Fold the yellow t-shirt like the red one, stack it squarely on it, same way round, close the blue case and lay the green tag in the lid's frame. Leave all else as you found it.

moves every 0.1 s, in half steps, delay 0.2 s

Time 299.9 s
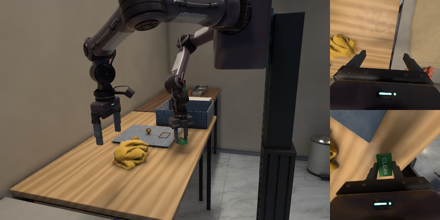C516 R516625544500600500590500544039e532507600 L449579449500600500469500405110e489481394

R529500562500466500500e557492547
R527500561499466502500e563496543
R528500564500466500500e557490538
R527498563502468501500e551484532
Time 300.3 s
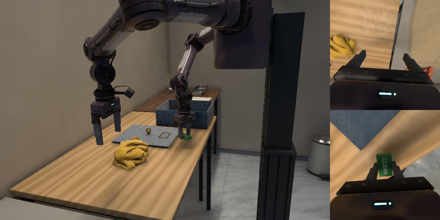C516 R521625558500600500576500565039e545506611 L449579449501600500469500405110e489482394

R526498560502468501500e554486530
R527500558500468500500e556488526
R527500558500468500500e556490522
R527500558500470500500e549486518
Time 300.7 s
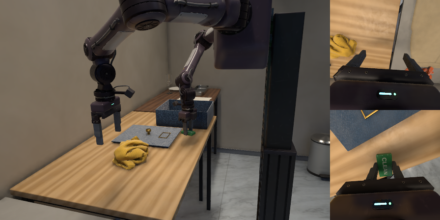C516 R527625572500600500558500582039e558503617 L449579449500600500469500405110e489481394

R525500557500472500500e540486514
R525502557500478500500e547490513
R527504558500486500500e548492511
R526508560499492502500
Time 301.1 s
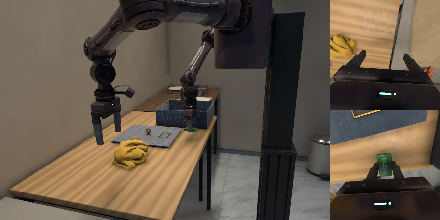C516 R532625584500600500540500592039e569500621 L449579449500600500469500405110e489482394

R526514560500492500500
R523518552500492500500
R519522539502494501500
R510524521502496501500
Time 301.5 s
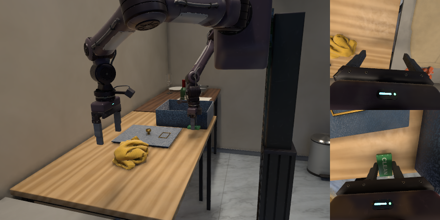C516 R537628597500600499533501594039e576499622 L449579449500600500469500405110e489482394

R503528508
R502534501500498500500
R501536498
R503522499
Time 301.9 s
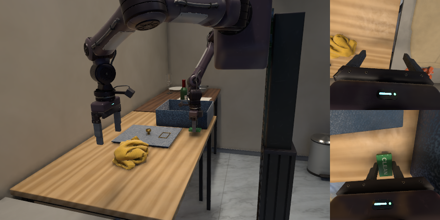C516 R538635600500600500531500595039e574502621 L449579449500600500469500405110e489482394

R503506499
hold
hold
R501498498500500500521
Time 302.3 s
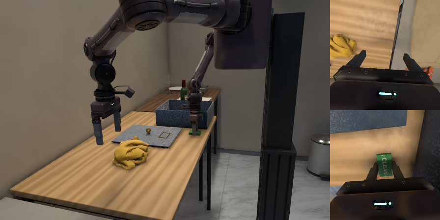C516 R538638600500600500531500595039e572504621 L449579449500600500469500405110e489482394

R500498500
hold
hold
hold
hold
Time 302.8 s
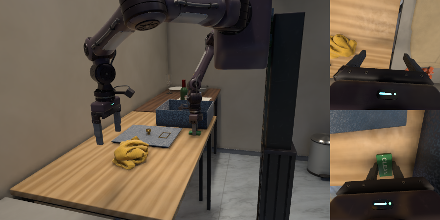C516 R538638600500600500531500595043e572504621 L449579449500600500469500405110e489482394

hold
hold
R503480499
R501462498
R501454498e528480507
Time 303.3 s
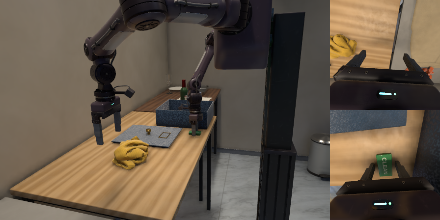C516 R538638600500600500531500595060e573503621 L449579449500600500469500405110e489482394

R501452498
R502452496
R497454496
R496456496500506500500
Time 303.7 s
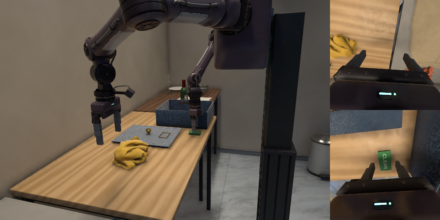C516 R538627600499600500531500595060e580497623 L449579449500600500469500405110e489482394

R494460495501514498500
R488462492501522498500
R483460489500526500500
R477458484500528500500
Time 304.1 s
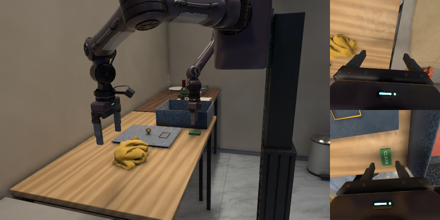C516 R537618599500600500538500593060e584494623 L449579449500600500469500405110e489482394

R471460483500530500500
R462462478500530500500
R456464476500530500500
R453468474500532500500
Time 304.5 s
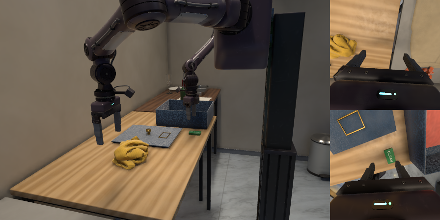C516 R531609596500600500557500582060e582493623 L449579449500600500469500405110e489482394

R451472473500532500500
R451478473498532499500
R449482472498532499500
R449490472500532500500
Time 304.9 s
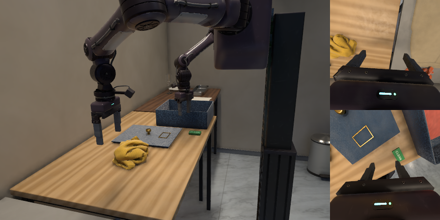C516 R520603590500600500575500566060e573494623 L449579449500600500469500405110e489482394

R450496470502532501500e437506486
R450498470500532500500e439510483
R449498472500532500500e443514480
R450500470500532500500
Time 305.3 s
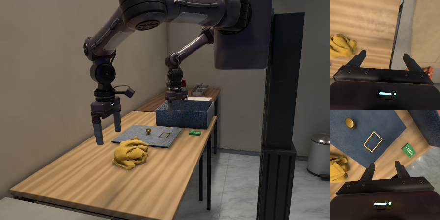C516 R508601584500600500589500545060e561496620 L449579449500600500469500405110e489481394

R448498469500530500500e441508475
R448498469500530500500e440506472
R447498471500530500500e442510468
R447498471502528501500e450510470
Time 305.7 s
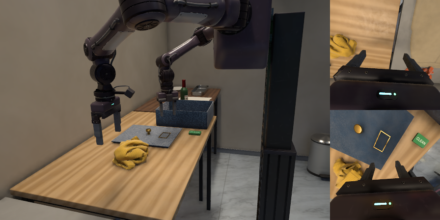C516 R496601577500600500597500523060e549498615 L449579449500600500469500405110e489481394

R448498469501528503500
R448498469499526502500
R450498470500524500500
R451500473500524500500
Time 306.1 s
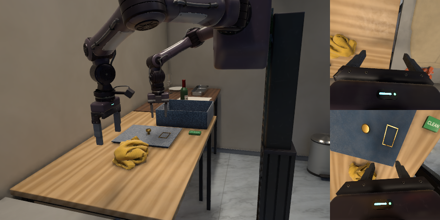C516 R484601571500600500600500500060e539501608 L449579449500600500469500405110e489481394

R453500474500524500500
R457498474500522500500
R459498475499520502500
R462498478499518502500
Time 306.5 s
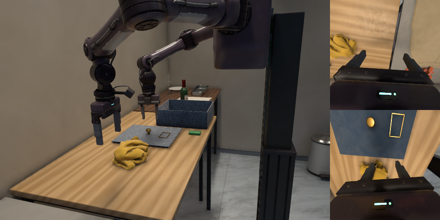C516 R473601565501600500598499482060e530503600 L449579449500600500469500405110e489481394

R467498481502516501500
R480498490502510501500
R495498497
hold
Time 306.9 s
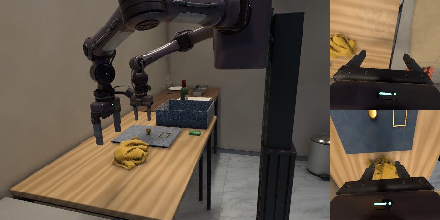C516 R465601560500600500595500470060e524504593 L449579449500600500469500405110e489481394

hold
hold
hold
R498504499500508500468
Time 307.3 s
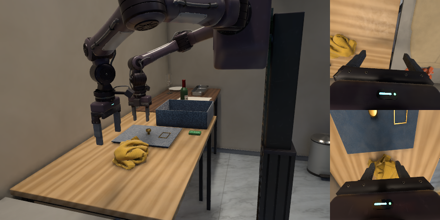C516 R464601560500600500595500469060e524504593 L449579449500600500469500405110e489481394

R495510497500518500500
R493516496500522500500
R491518495500526500500
R490520493500528500500
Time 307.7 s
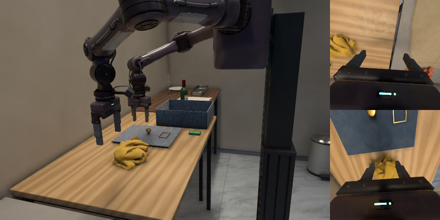C516 R463603559500600500592500461059e523506591 L449579449500600500469500405110e489481394

R490520493499530502500
R490520493499532502500
R489520495500532500500
R489522495500532500500
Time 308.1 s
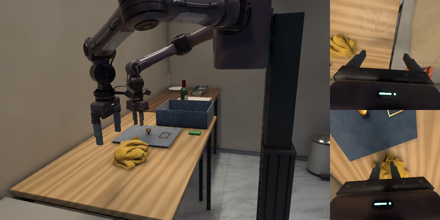C516 R460608558500600500581500441028e522510586 L449579449500600500469500405110e489481394

R489522495500530500500
R489518495500528500500
R492516494499526502500
R494514495499524502500
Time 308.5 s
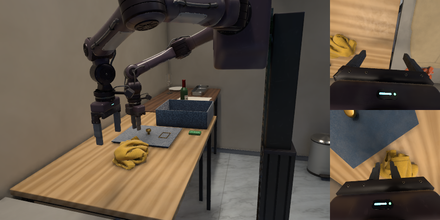C516 R457612556501600500565499424028e520513580 L449579449500600500469500405110e489481394

R495512497500520500500
R499506497500512500500
R503500499
R504498502
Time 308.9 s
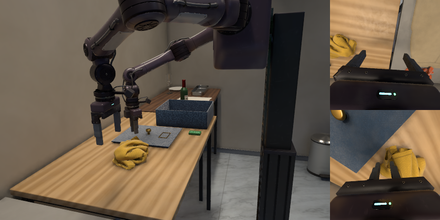C516 R455616555500600500551499414028e519515576 L449579449500600500469500405110e489481394

hold
hold
hold
hold
hold
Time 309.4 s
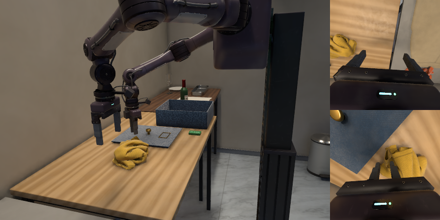C516 R455616555500600500551499414028e519515576 L449579449500600500469500405110e489481394

R506496501
hold
R504498502
hold
R504502500
R504510500
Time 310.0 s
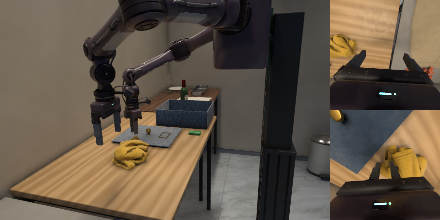C516 R455616555500600500551499414028e519515576 L449579449500600500469500405110e489481394

R504518500
R505522498
R505524498
R505524498
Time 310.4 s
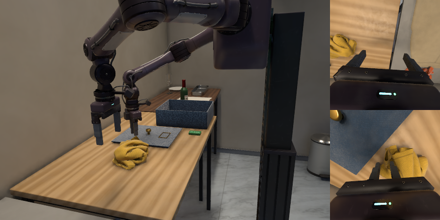C516 R455619555500600500551499414028e519517573 L449579449500600500469500405110e489481394

R506522501
R505518498
R506512501
R506504501
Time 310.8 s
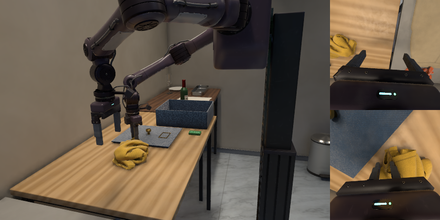C516 R455625554500600500551499414028e518519569 L449579449500600500469500405110e489481394

R504500500
hold
hold
R505496503500500500472
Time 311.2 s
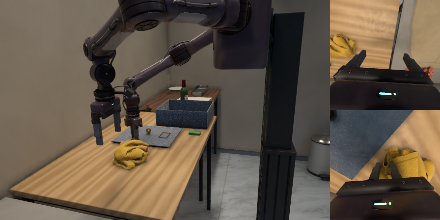C516 R455626554500600500551499414028e518519568 L449579449500600500469500405110e489481394

hold
hold
hold
hold
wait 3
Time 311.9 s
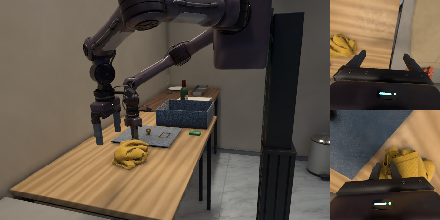C516 R455626554500600500551499414026e518519568 L449579449500600500469500405110e489481394

hold
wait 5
R506498501
R507498499
hold
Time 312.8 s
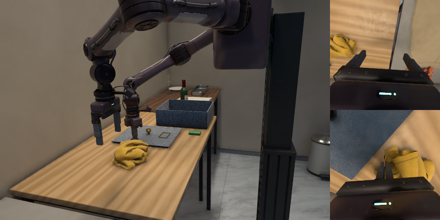C516 R455626554500600500551499414003e518519568 L449579449500600500469500405110e489481394

hold
R506482501500498500500
R507466499
R508458497499496502500
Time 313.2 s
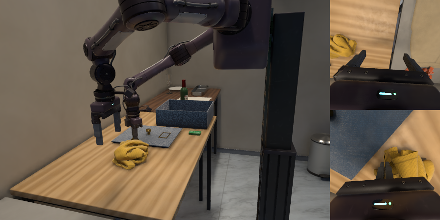C516 R455625554500600500551500414003e519519569 L449579449500600500469500405110e489481394

R506456496e496478525
R506452496500496500500
R507450495501496498500
R508450493500496500500
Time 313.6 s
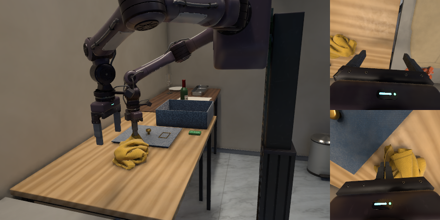C516 R456615553499600500554500416003e519515577 L449579449500600500469500405110e489482394

R508448493500494500500
R510444494500494500500
R509442491500494500500
R509442491500494500500e489466508
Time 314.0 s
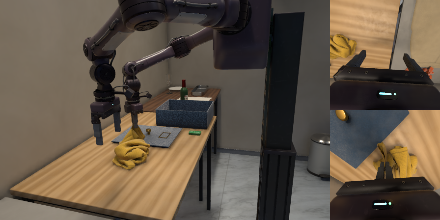C516 R457604551499600500557500418003e520510583 L449579449501600500469500405110e489482394

R510440489500494500500e487452509
R511438488496494503500e493444519
R509438487495492506500e501446525
R510438485491492509500e510458530
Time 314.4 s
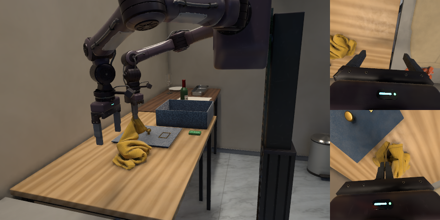C516 R458591549498600499560501420003e519501587 L449579449501600500469500405110e489481394

R511438483487490512500
R509436482487490513500
R510438480487490512500
R511436479489490512500
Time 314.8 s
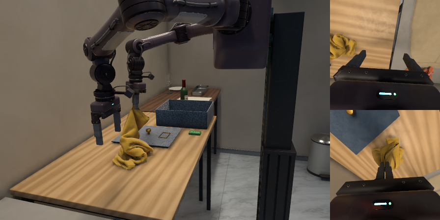C516 R460578545490599491566500425003e523493596 L449579449500600500469500405110e489481394

R512436477488490514500
R513438475487490513500
R514440476487490512500
R514440476489490512500
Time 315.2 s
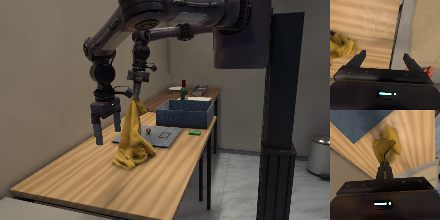C516 R462564539481596481571500430003e529490602 L449579449500600500469500405110e489481394

R513442475489490512500
R513444475487490512500e515486514
R514446476488492510500e517486515
R514448476490492511500e512490511
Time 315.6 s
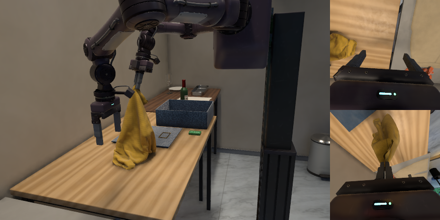C516 R464551534474592472576501435003e533488606 L449579449500600500469500405110e489481394

R516450477490492511500e514492512
R514452478490492511500
R514454478491492509500
R514456478491492509500
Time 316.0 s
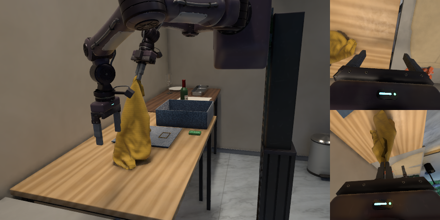C516 R467540528469588464579503439003e537485609 L449579449501600500469500405110e489482394

R514460480491492509500
R514464482494494508500
R513468484494496508500
R508480488496496504500
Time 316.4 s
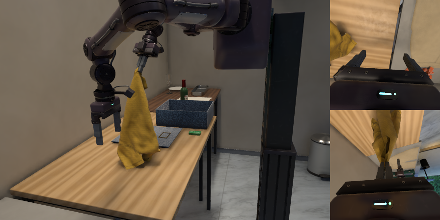C516 R469532524465583457582505443003e539484611 L449579449500600500469500405110e489482394

hold
R502498501
hold
hold
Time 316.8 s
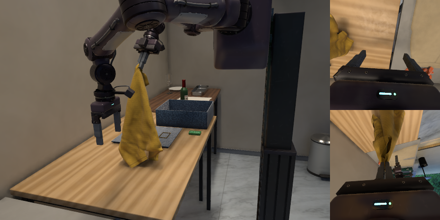C516 R470529522465582455583505445003e539484611 L449579449500600500469500405110e489482394

hold
R504498502
hold
R501500503
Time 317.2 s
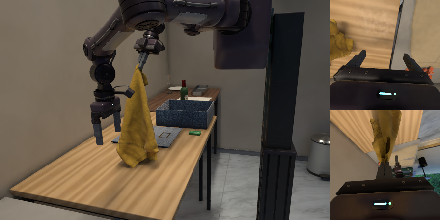C516 R470529522465582455583505445003e539484611 L449579449500600500469500405110e489482394

hold
hold
R504498500
hold
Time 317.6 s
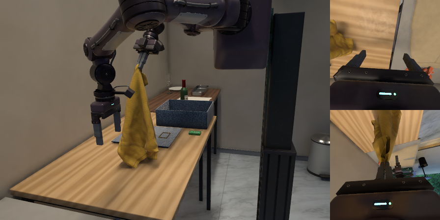C516 R469530523465582455583505445003e539484611 L449579449500600500469500405110e489482394

hold
hold
hold
R504492502503494504500 L504500500502504501460
R504488502506490505500 L509500500504508502460
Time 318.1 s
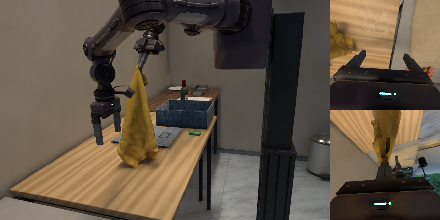C516 R470530522465582455583505445003e539484611 L449579449500600500469500405110e489482394

R504486500506488505500 L511502501505508503460
R504484500506486505500 L509502500505510503500
R502484501508484506500 L509502500505510503460
R502484501508484506500 L511502501505510503468
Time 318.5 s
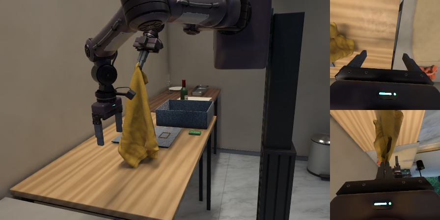C516 R470527522465583456587511453003e539482611 L450580449499600504463503407091e491482391

R504486502509486505500 L511502501505510503500
R504484502508484506500 L512500499505512503500
R504484502510482507500 L512502499507512504500
R504484502510482507500e493478492 L513502502507512504500
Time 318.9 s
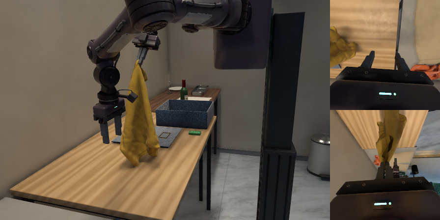C516 R470524523467584457592518464003e537479609 L452580449498600508455506411059e494483388

R504486502510482507500e496470494 L513502502507512504500
R504486502510482507500e500464496 L513502502507512504500
R504488502510482507500 L514502503507514504500
R504490502510480507500 L514502503507514504500
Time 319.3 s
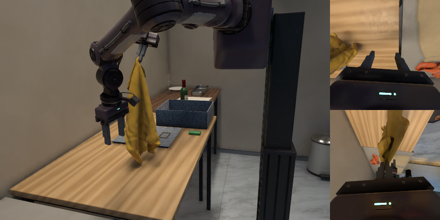C516 R470521523468586459595525479003e537473608 L454581449496599514447510416059e498483385

R504490502511476510500 L514502503507514504500
R504490502511474514500 L514502503507514504500
R504492502511472514500 L514502503507514504500
R504492502509470513500 L516502504509516505500
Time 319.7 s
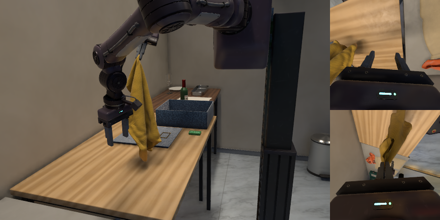C516 R470519523469586461594533498003e536470608 L457582449495598520438513423059e502484382

R504492502509470513500 L516502504509516505500
R504492502511470514500 L517502502507516504500
R504492502512468515500 L516502504509516505500
R504492502512468515500 L516502504509516505500
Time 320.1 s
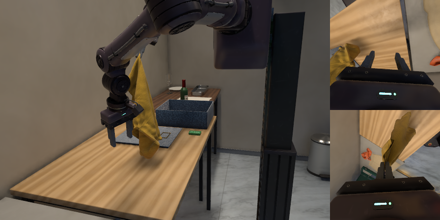C516 R470518523469586460588542522003e537469608 L460583450495596526428515432059e506485379

R504492502511468514500 L519502503509516505500
R504492502511468514500e502486496 L518502505509516505500
R504492502511468514500 L518504505507516504500
R504494502512468515500 L518502505509516505500
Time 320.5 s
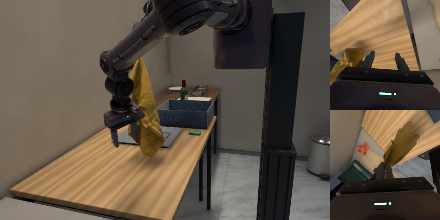C516 R470516523469586460574548547003e537467607 L463584450496594533420517442059e510485376

R502494501512468515500 L519502503509516505500
R504494502512468515500 L520502505509516505500
R504496502511466514500 L520502505509516505500
R504496502510466516500 L518500505511512505500
